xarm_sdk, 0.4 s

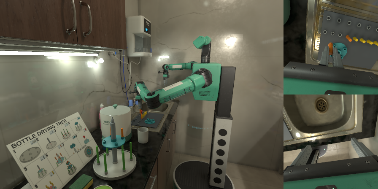R 477 -451 288, 0 1 -100, -1 -100 -1, 110. L 593 163 162, 1 0 -100, 3 -100 0, 11. Base. Camera 120 1424 609, 33 -91 -23, -94 -34 -2
right.set_servo_cartesian([476.7, -451.3, 288.0, -179.6, 0.0, -0.7])
right.set_gripper_position(850)
left.set_servo_cartesian([593.4, 163.2, 161.7, 179.9, -0.6, 1.7])
left.set_gripper_position(81)
base.move(0.0, 0.0, 0.0)

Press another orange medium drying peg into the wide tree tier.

right.set_servo_cartesian([476.4, -450.4, 288.6, -179.7, 0.0, -0.7])
left.set_servo_cartesian([554.1, 272.5, 203.5, 180.1, -0.2, 3.0])
left.set_gripper_position(0)
base.move(0.0, 0.2, 0.0)
